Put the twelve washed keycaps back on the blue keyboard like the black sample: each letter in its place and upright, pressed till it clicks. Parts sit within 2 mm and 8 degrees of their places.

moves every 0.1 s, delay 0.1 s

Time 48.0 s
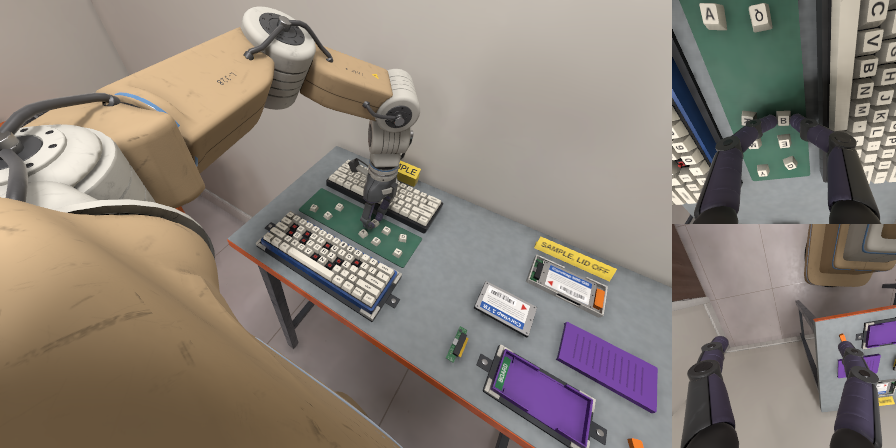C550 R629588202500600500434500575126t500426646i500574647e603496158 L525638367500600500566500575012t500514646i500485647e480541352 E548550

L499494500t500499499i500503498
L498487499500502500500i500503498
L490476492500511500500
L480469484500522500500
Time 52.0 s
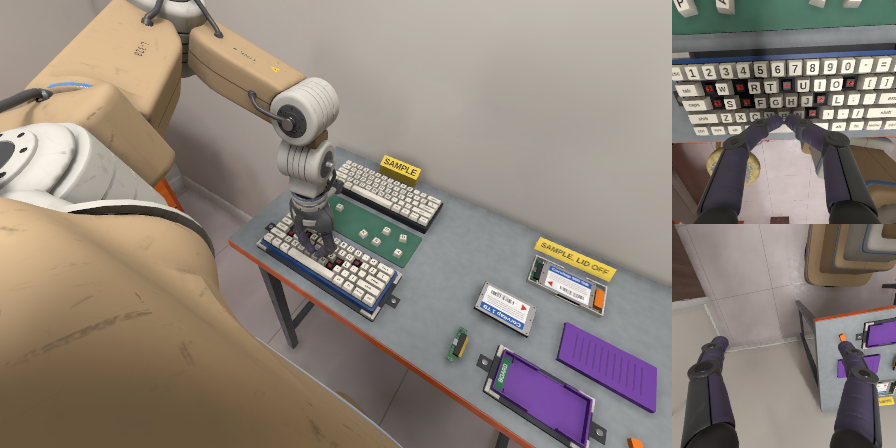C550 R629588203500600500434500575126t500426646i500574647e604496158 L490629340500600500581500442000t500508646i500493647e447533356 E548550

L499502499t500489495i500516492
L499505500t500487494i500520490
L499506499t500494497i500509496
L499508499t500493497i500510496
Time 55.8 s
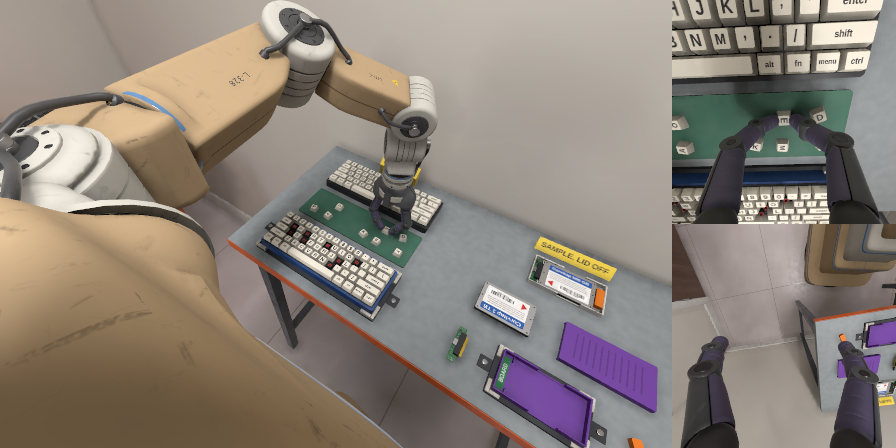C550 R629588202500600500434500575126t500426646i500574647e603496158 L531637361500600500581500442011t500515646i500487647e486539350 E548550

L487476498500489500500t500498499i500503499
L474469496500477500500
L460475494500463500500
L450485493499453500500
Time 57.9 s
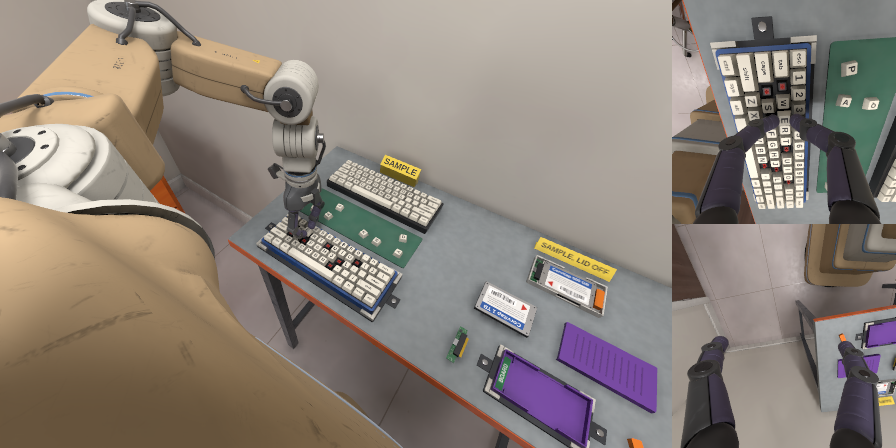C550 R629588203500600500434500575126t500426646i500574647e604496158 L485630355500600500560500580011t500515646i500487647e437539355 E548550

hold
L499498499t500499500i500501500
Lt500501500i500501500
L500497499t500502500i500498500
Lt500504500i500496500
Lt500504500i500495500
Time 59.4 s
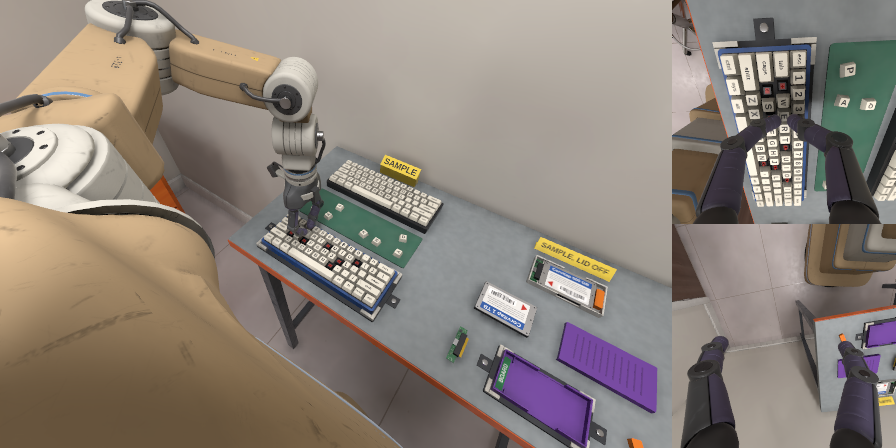C550 R629588203500600500434500575126t500426646i500574647e604496158 L485629355500600500558500581002t500510646i500491647e437538354 E548550

L500501499t500496500i500505500
L499502499t500497499i500505498
L499504499t500490495i500515492
L499506499t500488494i500519490
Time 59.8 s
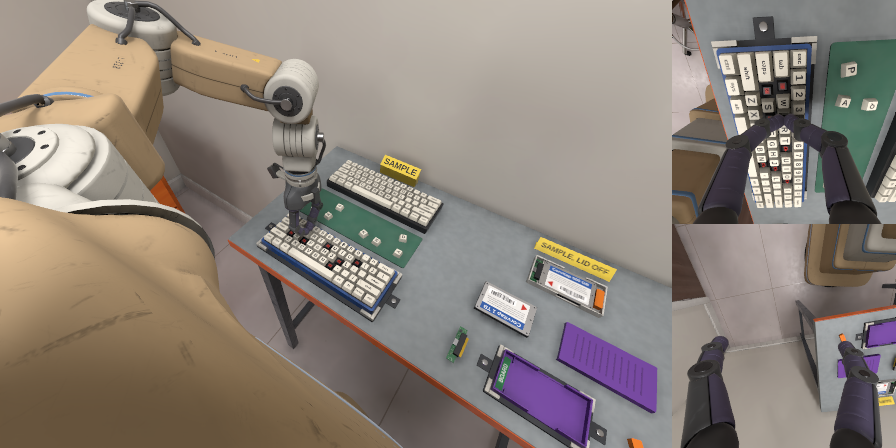C550 R629588203500600500434500575126t500426646i500574647e604496158 L485630355500600500558500581000t500507646i500495646e437539355 E548550

L500508499t500495498i500508497
L499510500t500488495i500517492
Lt500480489i500528483
Lt500477487i500531480
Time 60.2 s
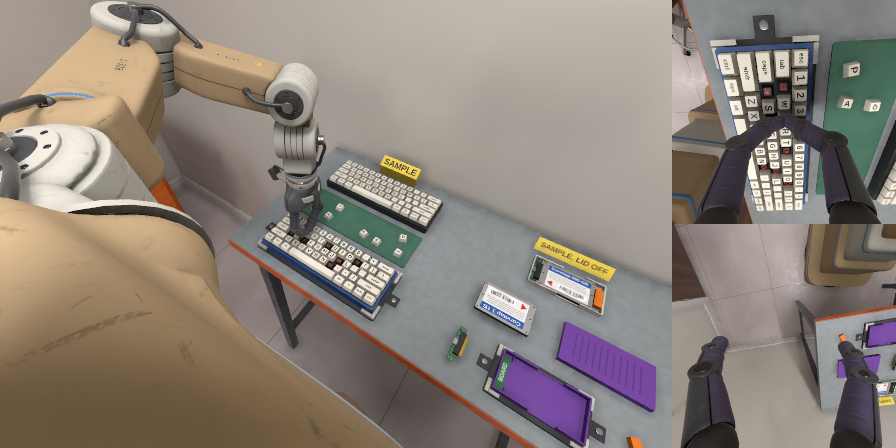C550 R629588203500600500434500575126t500426646i500574647e604496159 L485631356500600501558500581000t500507645i500496645e437540356 E548550

Li500531481
hold
L499506499t500479488i500530482
L499496499t500486492i500520489
L501486503t500502498i500500498
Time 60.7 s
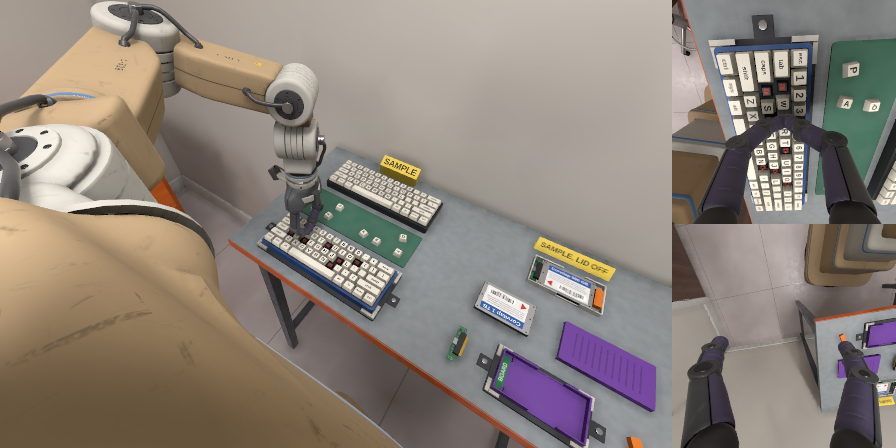C550 R629588203500600500434500575126t500426646i500574647e604496159 L485631355500600501558500581000t500506645i500496645e437539355 E548550

L510488518500504499500t500513501i500486502
L520500533500509500500t500513501i500485502e526496505
L527514542500512500500i500487502e539502507
L526519541500512500500e541507505
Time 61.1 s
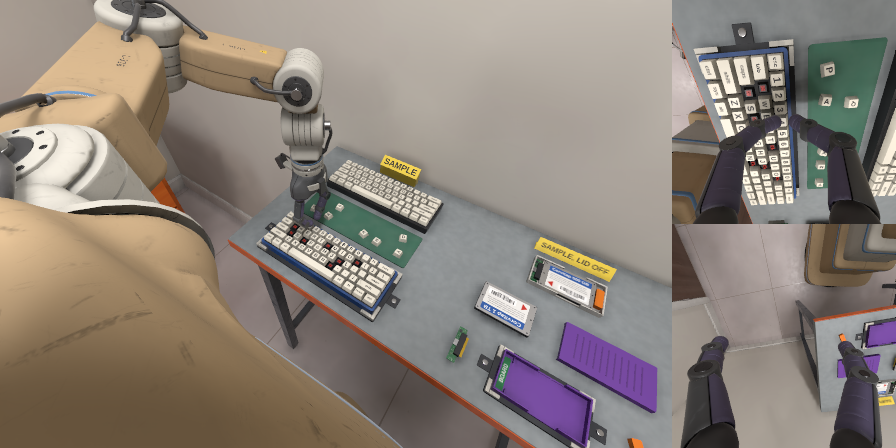C550 R629588203500600500434500575126t500426646i500574647e604496158 L491629364500600500565500576018t500518646i500484646e446538356 E548550

L516516527501508500500e528508502
L505508510501503499500e513503502
Le503501501
hold
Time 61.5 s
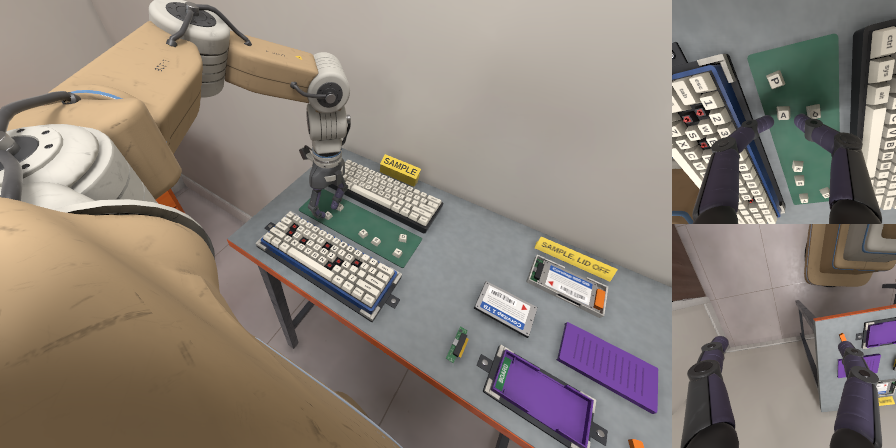C550 R629588202500600500433500575126t500426646i500574647e603496157 L496636373500600499571501570024t500520646i500480646e452540356 E548550

hold
hold
L499504499t500496500i500505500
L498509499
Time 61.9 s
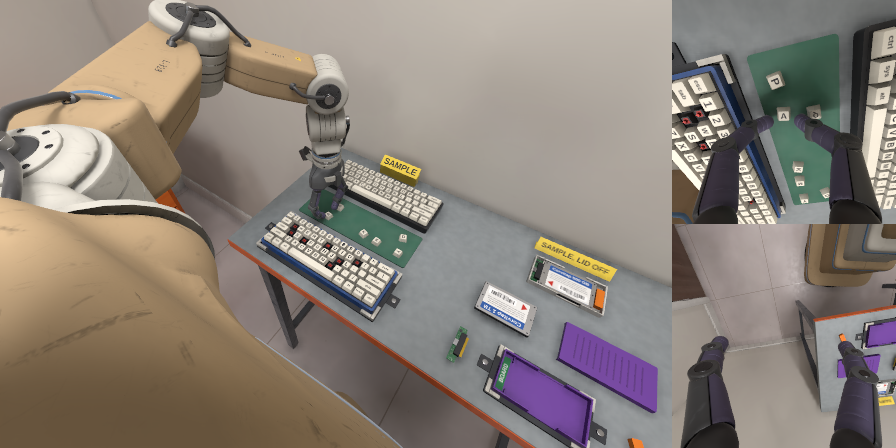C550 R629588202500600500434500575126t500426646i500574647e603496158 L496636374500600500571500570023t500520646i500480646e452540357 E548550

L498507499500499500500t500496500
Lt500496500i500505500
L500499499t500496500i500505500
L500498499t500496500i500505500
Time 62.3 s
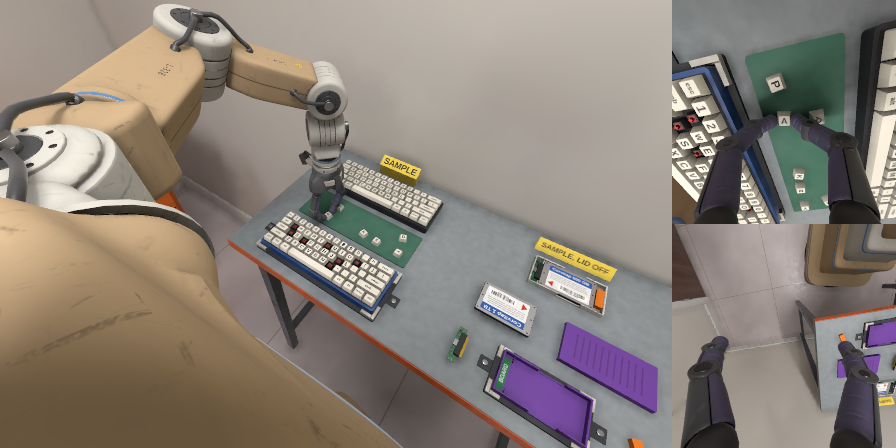C550 R629588202500600500434500575126t500426646i500574647e603496158 L496638374500600500571500571012t500515646i500486647e453541357 E548550

L500493499t500499500i500503499
L498487499501502500500
L494476495501510500500
L488469489500521500500t500499499i500502499
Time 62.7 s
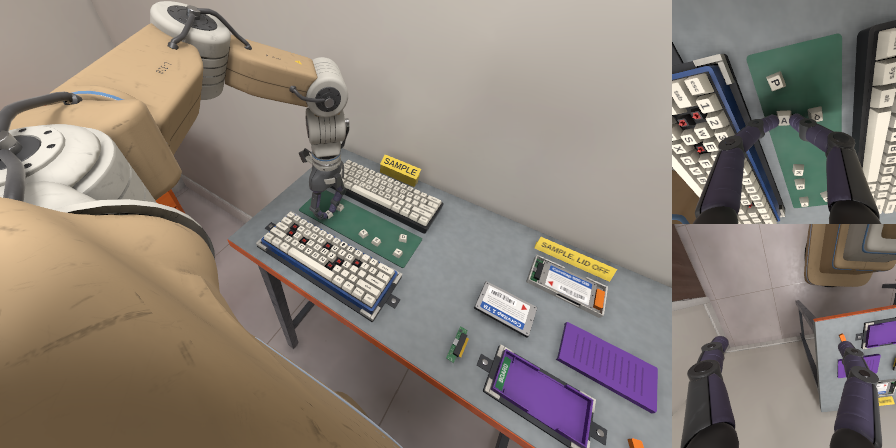C550 R629588202500600500434500575126t500426646i500574647e603496158 L496635373500600500573500569011t500515646i500487647e450539356 E548550

L483475484499533500500
L478485481499542500500
L475494479500547501500
L473498477500550501500
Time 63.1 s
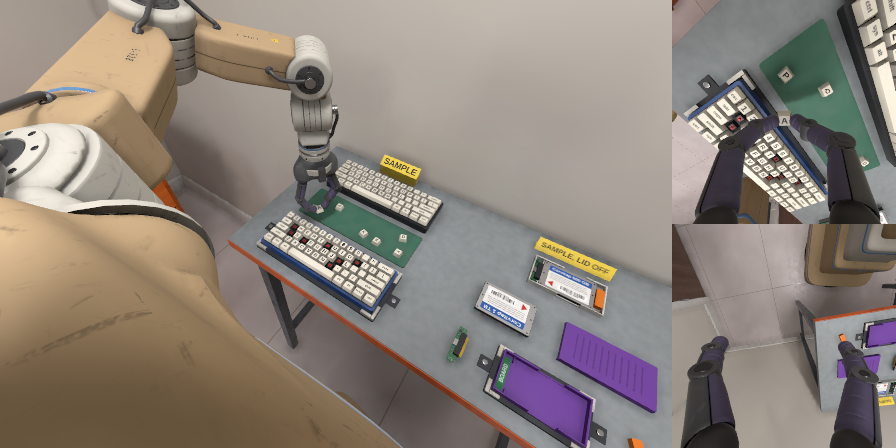C550 R629588202500600500434500575126t500426646i500574647e604496158 L489626367501600500597499526011t500515646i500487647e439535355 E548550

L474499477500549500500
L475500478499546500500
L480502483499537500500e484501493
L485504487499530500500e488500496
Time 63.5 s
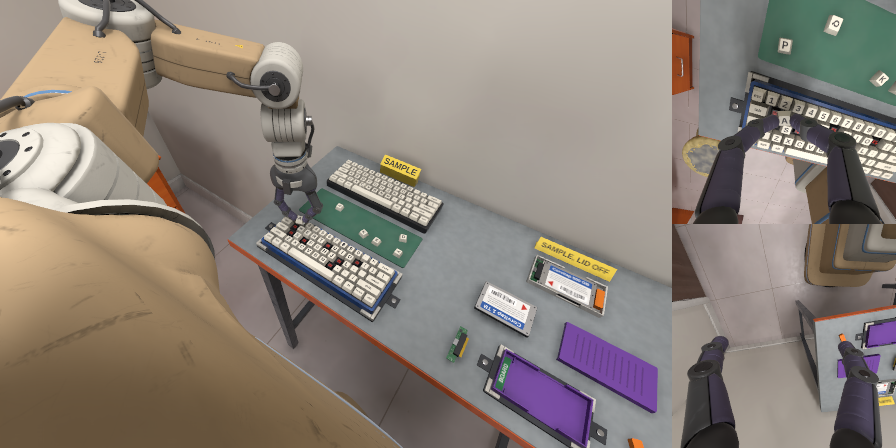C550 R629588203500600500434500575126t500426646i500574647e604496158 L478627358500600500592500460011t500515646i500487647e429536352 E548550

L492504492500517500500
L497503496
L499502499
hold
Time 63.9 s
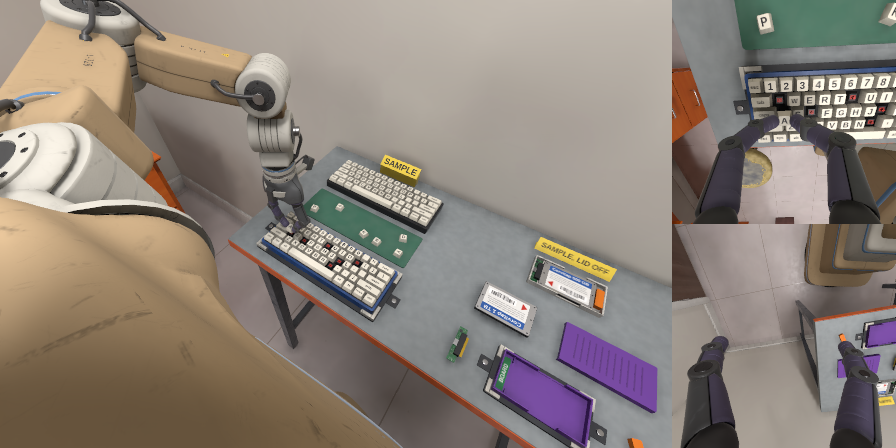C550 R629588203500600500434500575126t500426646i500574647e604496158 L476629356500600500581500442011t500515646i500487647e428537351 E548550

L499499499500500500500
hold
hold
L499501500
L499503500
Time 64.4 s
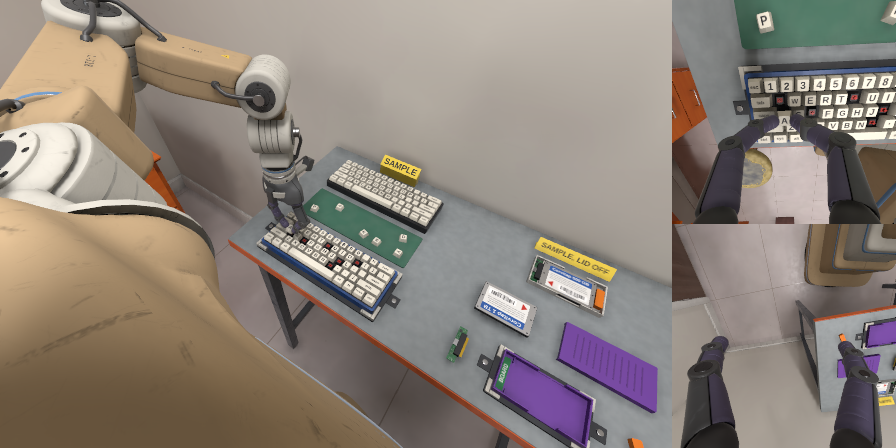C550 R629588203500600500434500575126t500426646i500574647e604496158 L475629356500600500581500442011t500515646i500487647e428537351 E548550

L499503499t500497499
hold
hold
hold
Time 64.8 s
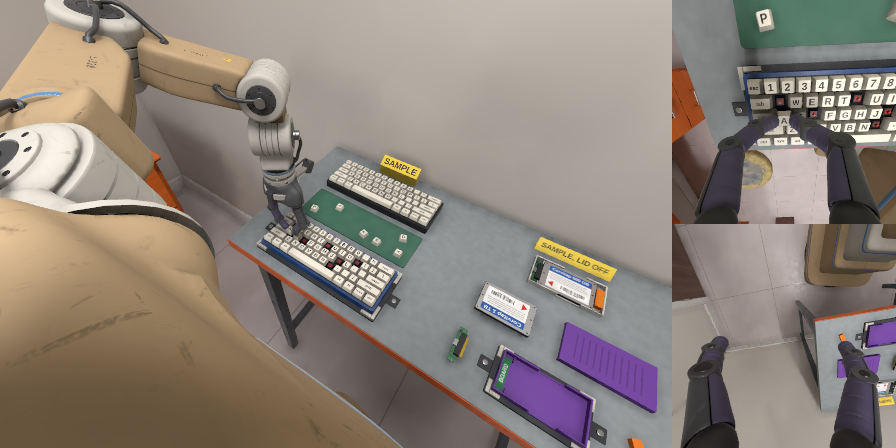C550 R629588203500600500434500575126t500426646i500574647e604496158 L475630356500600500581500442011t500514646i500487647e428537351 E548550

L500498500t500499500i500501500
L500497500t500501500i500501500
Lt500502500i500498500
Lt500504500i500496500
hold
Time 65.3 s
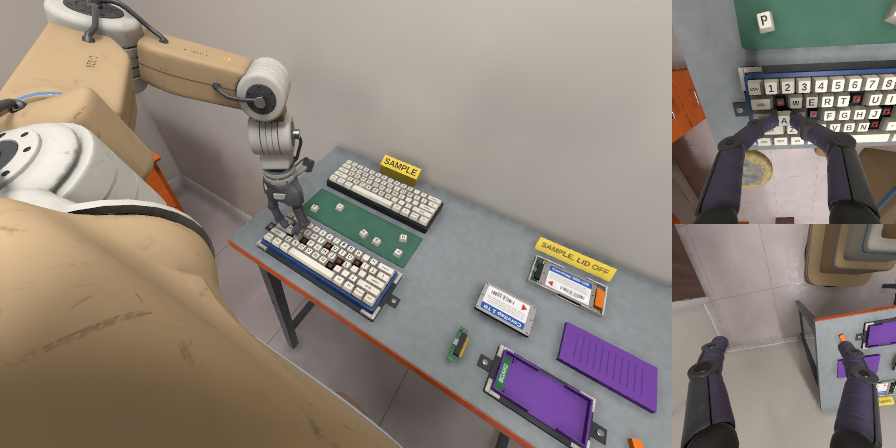C550 R629588203500600500434500575126t500426646i500574647e604496158 L475630356500600500581500442014t500516646i500485647e428537351 E548550

Li500497500
Lt500501500
hold
Lt500495500i500506500
L500498498t500495500
